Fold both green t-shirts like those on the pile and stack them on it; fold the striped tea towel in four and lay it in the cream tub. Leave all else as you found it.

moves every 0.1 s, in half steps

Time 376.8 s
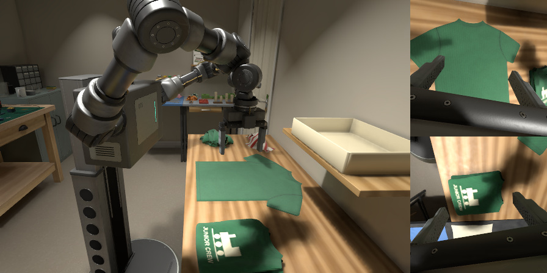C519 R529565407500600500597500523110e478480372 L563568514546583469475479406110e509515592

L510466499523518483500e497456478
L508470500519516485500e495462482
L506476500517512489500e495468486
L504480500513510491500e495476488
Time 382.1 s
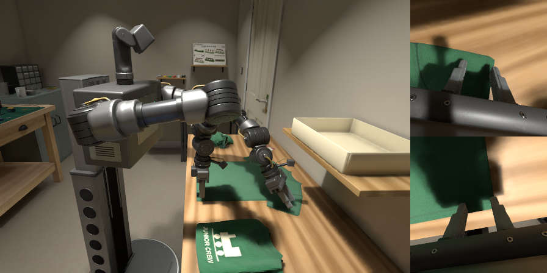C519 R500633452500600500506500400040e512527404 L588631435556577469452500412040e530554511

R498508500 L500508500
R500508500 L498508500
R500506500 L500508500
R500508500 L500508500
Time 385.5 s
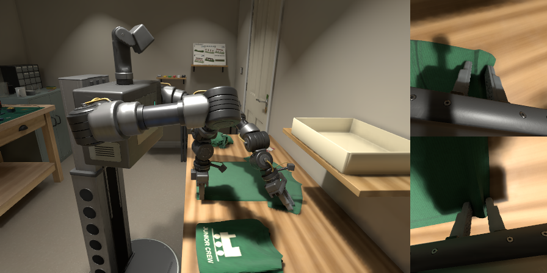C519 R500637453500600501506501400020e513531405 L589636436557576469452500412020e530557510

R500504508 L506506506
R500506506500500500495 L506506506500500500495
R500506508 L506506506
R500504506500500500496 L504506506502500500495
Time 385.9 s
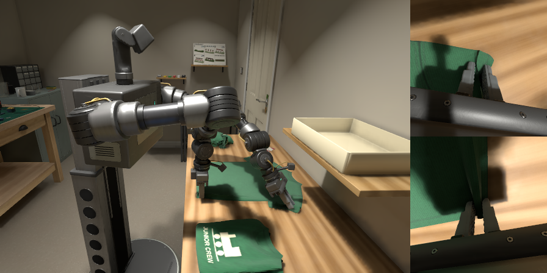C519 R500637454501600501506501400011e513531406 L590636437557576469452500412010e530557511

R500506508 L504506506
R500506506500500502496 L504506506500500502497
R500506508 L506508506
R500504506 L506508506
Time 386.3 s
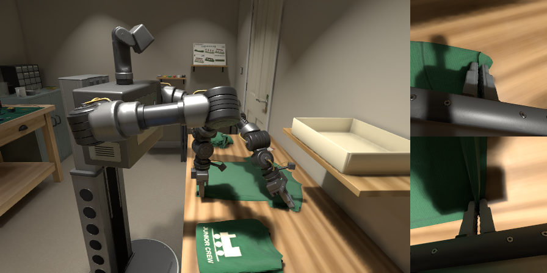C519 R500637455500600500506500400006e513532407 L591636437556576469452500412005e530557512

R500506508500500500500 L504506506
L504506508
R500506506 L504508506
L504508504
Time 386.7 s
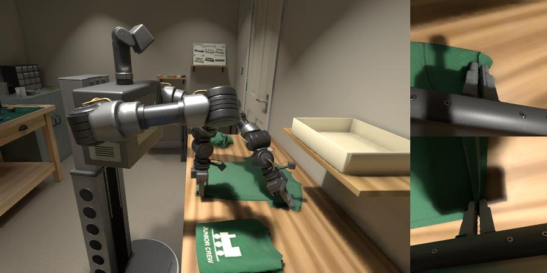C519 R500637456500600500506500400006e513532408 L591636438556576469452499412005e531557513

hold
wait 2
R500498504 L499490514502496500500
R500492506 L497472526502492500500
R500488508 L496460534502490500495
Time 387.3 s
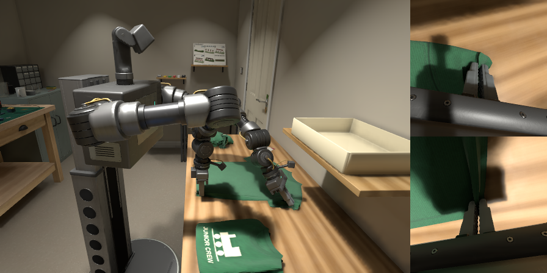C519 R500637456500600500506500400005e513531409 L591635440557577470453500412005e531555515

R498486508 L494456534500490500500
R496486506498500500495 L492464536500488500500
R498488506 L494470538500484500500
R498490508496502500500 L496478540502480502500
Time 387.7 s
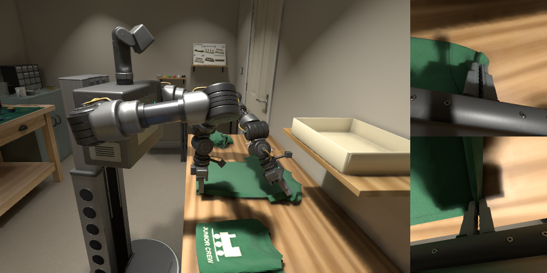C519 R500634457500600499506499400004e513529410 L590627447559577475461500408003e533550520

R499490510496502500500 L496480542502478502500
R499490510494500500500 L496480544502474502500
R499490512494500500500 L493482546500474502500
R497492512494500500500 L495484546500474502500
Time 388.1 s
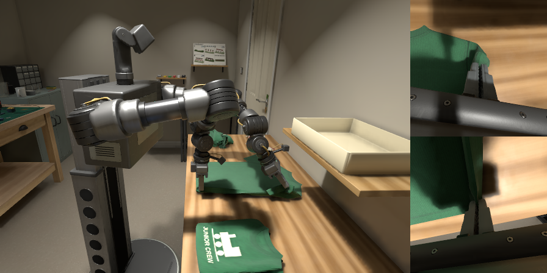C519 R500632459500600496505496400004e512527414 L589623455561577485476500403003e533548522

R499494512494500500500 L495488546502474502500
R497494512492500500500 L495488546502472502500
R497494512492500500500 L496492544502474502500
R497496514494500500500 L496494544500474502500
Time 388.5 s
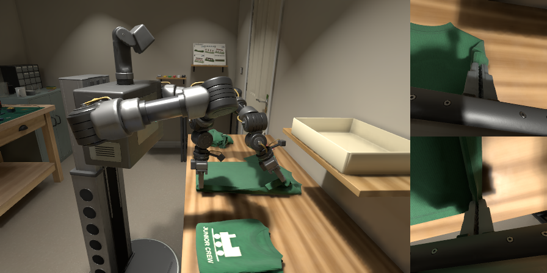C519 R499631462500600492505492400004e511526420 L588621464562578495492500400003e533547524

R499498512494500500500 L498496544500474502500
R499500512494500500500 L498500544500474502500
R499500512494500500500 L498504544502474502500e500490492
R497500512494500500500 L498506542500474502500e501478488
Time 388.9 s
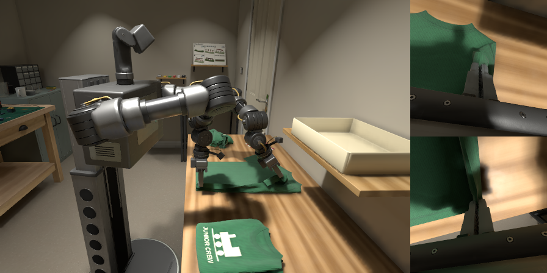C519 R499631464500599488505488401004e511526424 L588621471561579504507500400003e533546524

R497502510494500500500 L500506542500472502500e499474482
R499502510492500500500 L500508540500474502500e497480488
R499504510492500500500 L500512540500474502500e497482486
R499502512494500500500 L500512542500474502500e497482488
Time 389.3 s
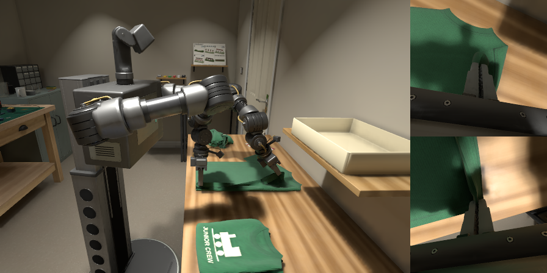C519 R499631466501599483505483402004e509526430 L588622479558580515525500403003e533542522

R497504512494500500500 L500514542500472502500e497488482
R497504512494500500500 L500514540500474502500e497490486
R499504512492500500500 L500518538500476502500
R499506512492500500500 L500524540500478502500
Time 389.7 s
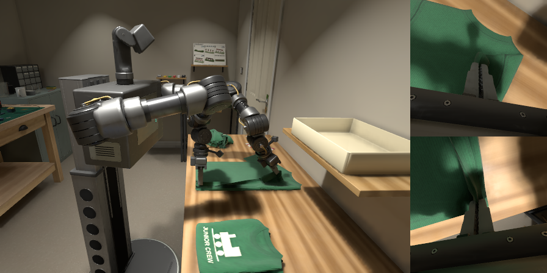C519 R499632468501598480505480402004e508527435 L588625486554580524540500408003e532540519

R499510514492500500500e497520524 L500530540500478502500
R499514516494500500500e503544514 L502536540500480500500
R499514514494500500500e508566506 L502538536500482500500
Re506552502 L501528524502488500500
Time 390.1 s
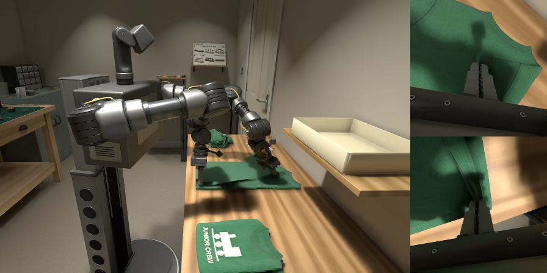C519 R499634471501597475505475403004e508534438 L588632495550581531553500415003e533545520

R498504502 L499512512
hold
hold
hold
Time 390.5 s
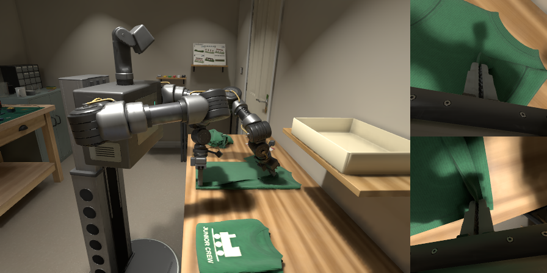C519 R498635471501597474505474403004e509537438 L588633496549581533555501416003e533547520

hold
R500500504504500500510 L498500502498500500510
R500500508508500500512e500488494 L496500506498500500513
R499500510510500501500e503488488 L496498508
